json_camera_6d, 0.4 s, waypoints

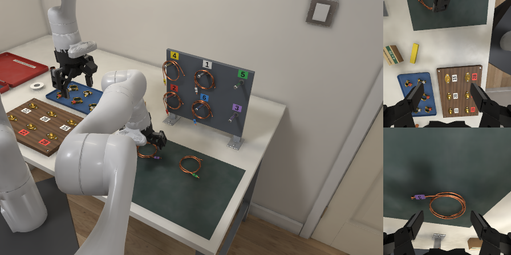R -151 56 973, 4 52 86, -97 -17 15, 85. L -361 -123 931, -5 78 62, -53 50 -68, 85. Camera 687, 5 -78 -62
{"right": {"position": [-0.151, 0.056, 0.973], "rotation": [-0.221, 0.840, -0.496, -0.975, -0.170, 0.145], "gripper": 0.085}, "left": {"position": [-0.361, -0.123, 0.931], "rotation": [0.844, 0.364, -0.394, -0.534, 0.502, -0.681], "gripper": 0.085}}

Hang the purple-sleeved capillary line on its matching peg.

{"right": {"position": [-0.152, 0.065, 0.980], "rotation": [-0.220, 0.843, -0.490, -0.975, -0.170, 0.146], "gripper": 0.085}, "left": {"position": [-0.360, -0.123, 0.931], "rotation": [0.841, 0.363, -0.402, -0.540, 0.503, -0.675], "gripper": 0.085}}
